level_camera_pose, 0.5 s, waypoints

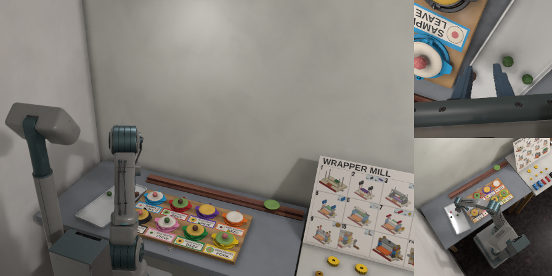R -316 984 1380, 0 100 0, -98 0 -17, 30. Base. Camera 1071, 2 46 89, 100 -3 0
R421746595500600500402500483030 B500500500

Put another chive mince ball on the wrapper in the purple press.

R408751597500600500402500483030
